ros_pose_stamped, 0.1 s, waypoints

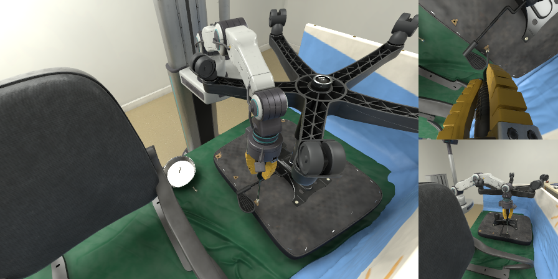R 613 -205 1010, 7 -3 -100, 59 80 2, 16. Camera 837 -494 1549, -59 33 -74, 56 82 -9
pose: {position: {x: 0.6129, y: -0.2050, z: 1.0098}, orientation: {x: 0.312, y: 0.949, z: -0.002, w: 0.037}}
gripper: {position: 0.0159}

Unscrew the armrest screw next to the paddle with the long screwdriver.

pose: {position: {x: 0.6130, y: -0.2051, z: 1.0158}, orientation: {x: 0.537, y: 0.843, z: 0.006, w: 0.035}}
gripper: {position: 0.0037}
